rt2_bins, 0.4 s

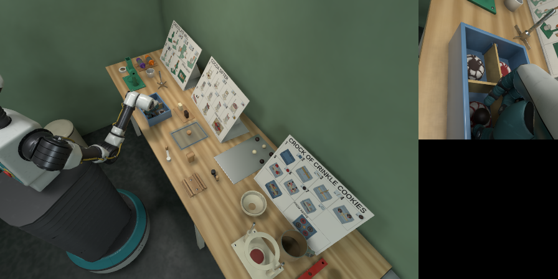R 575 -124 42, -1 0 -100, 84 54 0, 16, tips 15 25 124, 15 69 125, 7 42 71, -10 40 64, -22 40 57. Base. Camera -116 -880 1072, 53 28 -80, 47 -88 0

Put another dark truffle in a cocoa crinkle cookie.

0 128 128 158 128 128 128 210 128 128 128 128 128 128 128 129 130 128 128 129 128 128 129 128 128 128
